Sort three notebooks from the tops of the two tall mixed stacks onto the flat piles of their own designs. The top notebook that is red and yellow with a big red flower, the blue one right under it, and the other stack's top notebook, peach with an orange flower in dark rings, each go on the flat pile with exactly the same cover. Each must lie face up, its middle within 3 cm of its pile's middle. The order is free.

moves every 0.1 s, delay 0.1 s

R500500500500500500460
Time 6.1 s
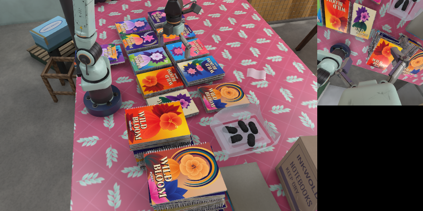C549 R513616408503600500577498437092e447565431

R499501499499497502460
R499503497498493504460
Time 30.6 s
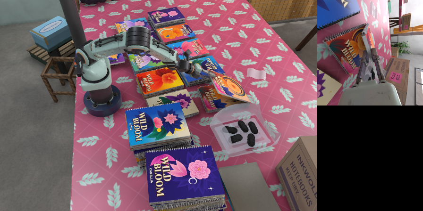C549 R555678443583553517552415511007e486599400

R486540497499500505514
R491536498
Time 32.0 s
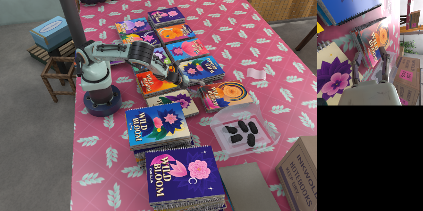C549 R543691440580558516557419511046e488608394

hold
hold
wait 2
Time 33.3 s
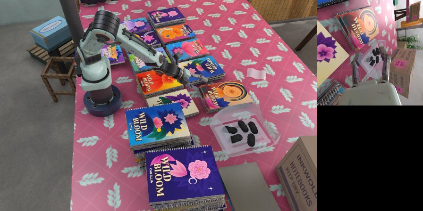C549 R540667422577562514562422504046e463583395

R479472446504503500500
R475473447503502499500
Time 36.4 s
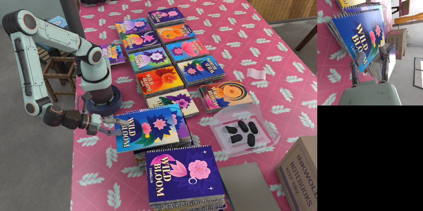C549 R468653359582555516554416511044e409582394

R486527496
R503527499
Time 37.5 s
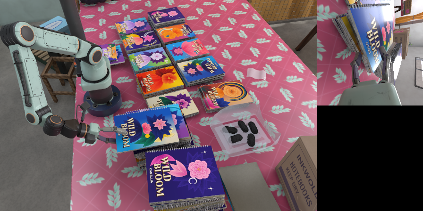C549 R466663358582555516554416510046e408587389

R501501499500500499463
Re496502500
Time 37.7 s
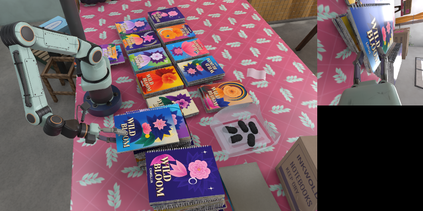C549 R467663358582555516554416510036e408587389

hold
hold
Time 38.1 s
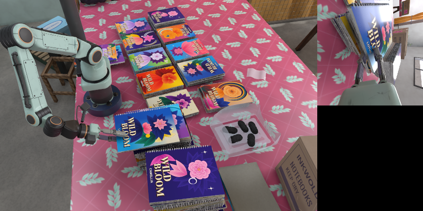C549 R467663358583553516552415510018e406588389

R503471500499500502500
R506460501
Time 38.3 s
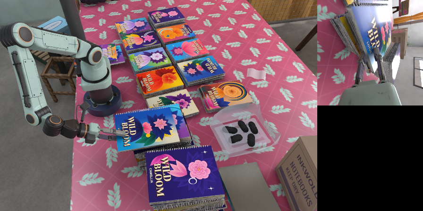C549 R467660358583553517552415510017e407586391

R510454502
R515451503
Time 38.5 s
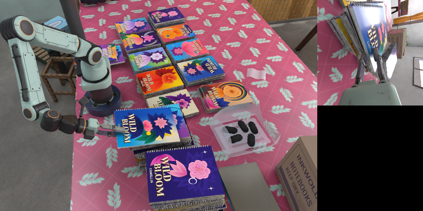C549 R468653358583554516552416511013e409582395

R516450503
R514449503e509483522
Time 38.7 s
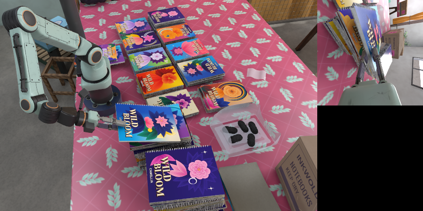C549 R471644359583554516553416511009e411578399

R509458502
R505474501
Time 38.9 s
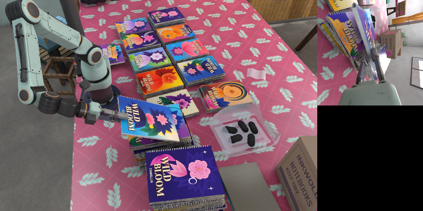C549 R472637359583554516553416511007e412577401

R502489500
hold
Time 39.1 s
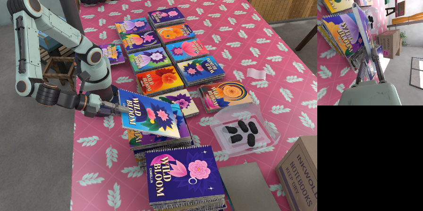C549 R474631359582555516554416511007e412575403

hold
hold
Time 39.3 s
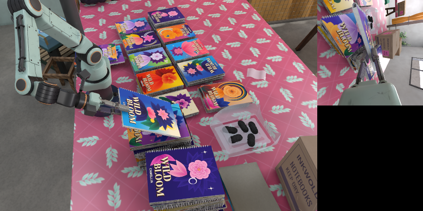C549 R474631359582555516554416511007e412575403

R512495508
R525490517500499499500
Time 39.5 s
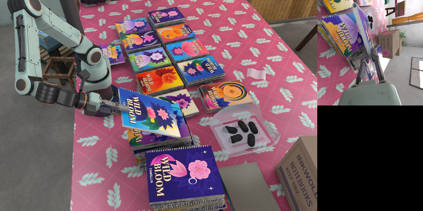C549 R474631359582555516554416511007e412575403

R539491529500498499500
R546496536
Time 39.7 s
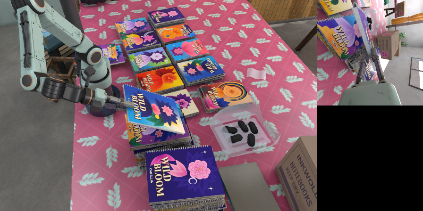C549 R479629363582555516553416511007e415574405

R549502541501498500500
R549505544501498500500
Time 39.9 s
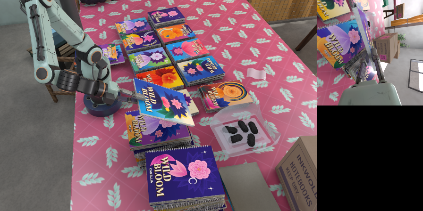C549 R487628369582554517553416512007e419571408

R547507546501498500500
R545508548500498499500
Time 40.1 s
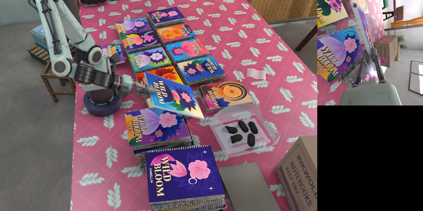C549 R496629377582554518553416512007e424569412

R542509550500498499500
R541510551500498500500
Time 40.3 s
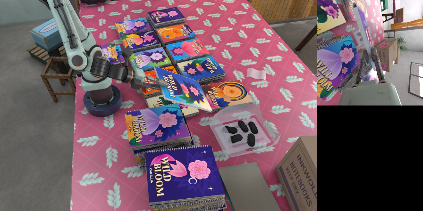C549 R504631386582554519553416513007e429567415

R539511553500498500500
R537512554501498500500
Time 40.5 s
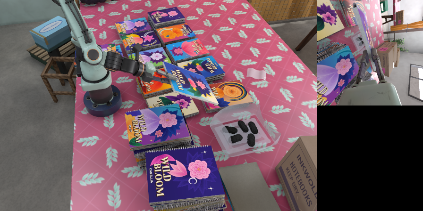C549 R511633395581554520553416513007e433566419

R534512556501498499500e511499506
R532513557501498499500
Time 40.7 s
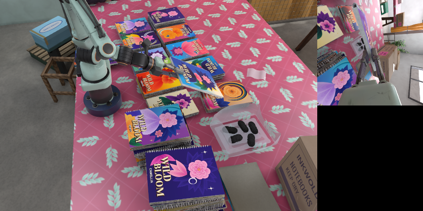C549 R518635405581554521553416514007e436565421

R530514558500498499500
R528514559500497500500
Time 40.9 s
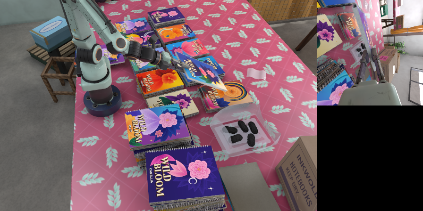C549 R523638415581554522552416514007e438565422

R525515559
R523516560501498500500
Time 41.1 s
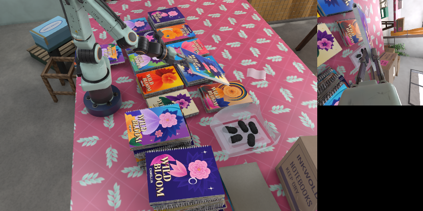C549 R528640425581554523552416515007e440566421

R521518561501498499500
R518520562
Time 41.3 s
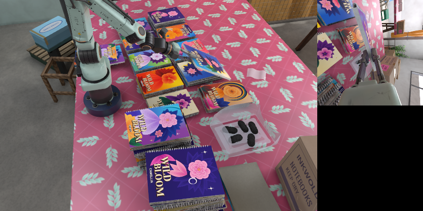C549 R532643436581554523552416515007e444567418

R516522561501498500500
R513525560501498500500
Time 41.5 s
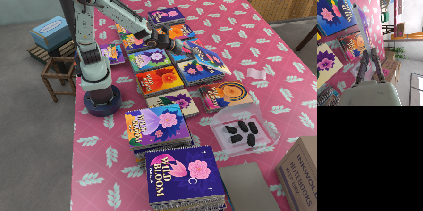C549 R535647446581554524551416516007e451569414

R511529559
R508534556500498500500e565531516
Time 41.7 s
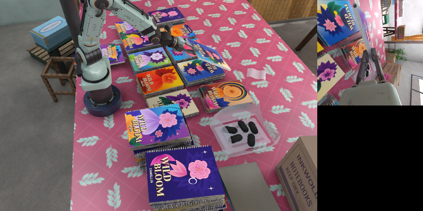C549 R537651457580554526551416516007e461572414

R505538545
R503540532
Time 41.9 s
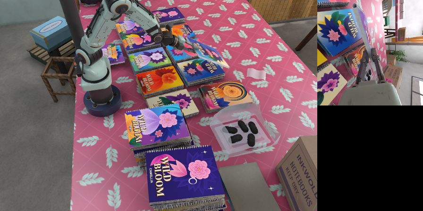C549 R539657467580554526551416517007e472577417

R500540517
R497539506
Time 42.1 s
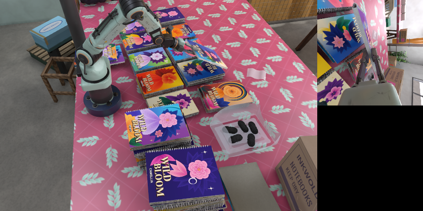C549 R539664472580554526551416517007e482583420

R492537499500500501500
R488535496500500502510
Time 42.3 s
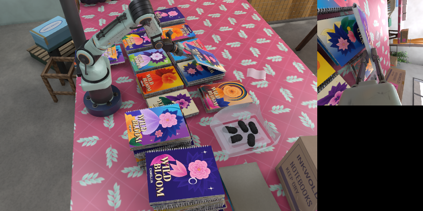C549 R539671472580554526551416517007e488589422

R486537496499500503500
R487540496499500504514e521532498
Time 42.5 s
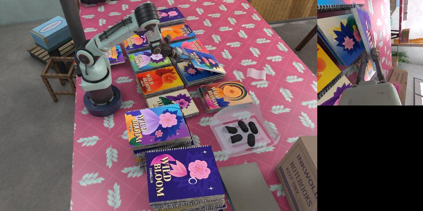C549 R536679472579555526552416517016e494596423

R491536497499500504500e518531496
R495529498499500503509
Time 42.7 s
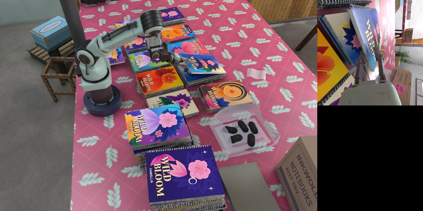C549 R534684471578556526553417518022e496599423

R498518499
hold
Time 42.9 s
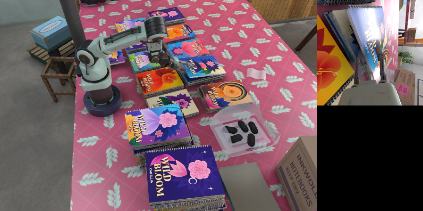C549 R533689471577558526555418518031e499604422

hold
R499500500
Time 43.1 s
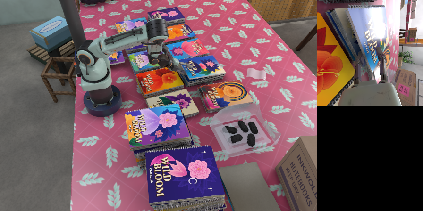C549 R533690471577558526555419518031e499606422

R492500497
R484499495500500500515
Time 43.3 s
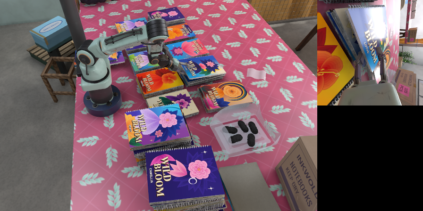C549 R533690471577558526555419518031e500606422

R479492493
R480486493
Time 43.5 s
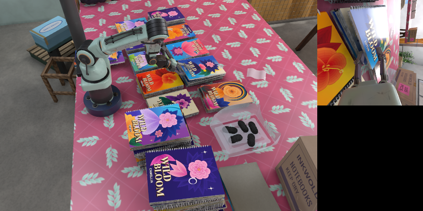C549 R530690470577558526555419518031e499606423

R487487495
hold
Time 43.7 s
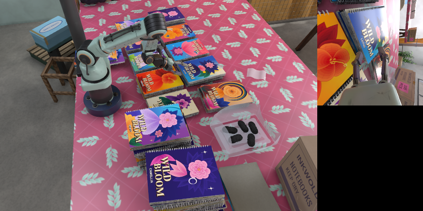C549 R526687468577558526555419518046e498603424

hold
R500499500
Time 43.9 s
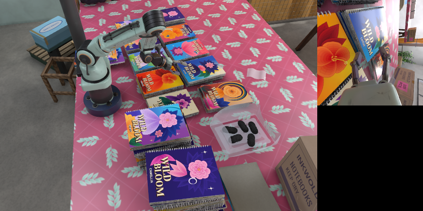C549 R526687468577558526555419518046e497601425

hold
hold
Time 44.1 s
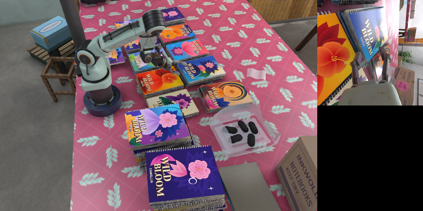C549 R526686468577558526555419518046e497600426

hold
R500483500500500500524
R500465500500500500540
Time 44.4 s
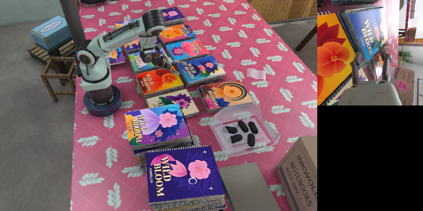C549 R526686468577558526555419518046e497600426

R500451500500500500540
R500448500500500500540e452450491
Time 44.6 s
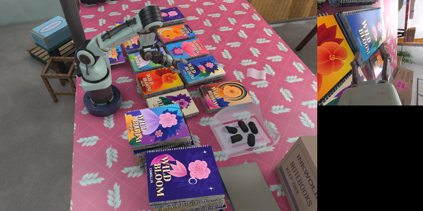C549 R526681468577558526555419518047e493595425

R500448500500500500537
R500452500
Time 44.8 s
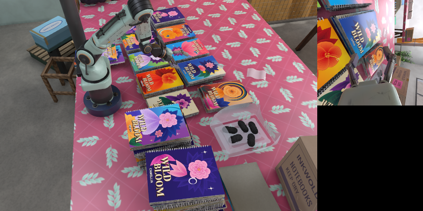C549 R526672468577558526555419518072e485585424

R500467501
R500484501
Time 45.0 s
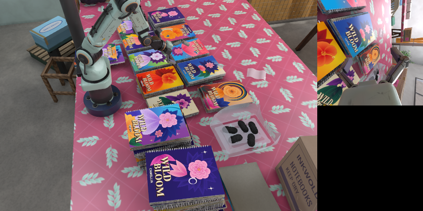C549 R526663468577558526555419518092e475577423

hold
R500499500
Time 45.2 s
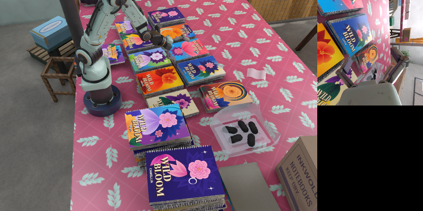C549 R526659468577558526555419518092e470574423

hold
hold
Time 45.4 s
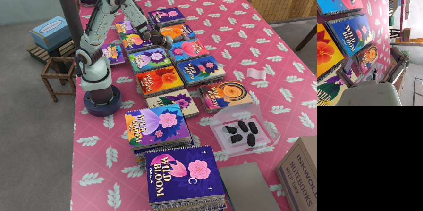C549 R526659468577558526555419518092e470574423

hold
hold
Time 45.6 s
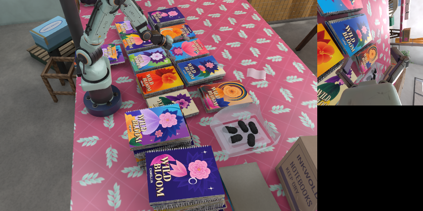C549 R526659468577558526555419518092e470574423

hold
hold
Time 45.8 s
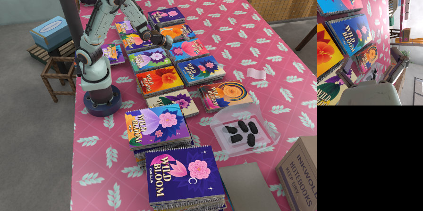C549 R526659468577558526555419518092e470574423

hold
hold
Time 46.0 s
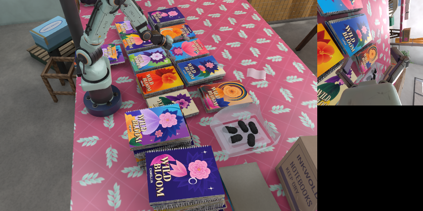C549 R526659468577558526555419518092e470574423

done
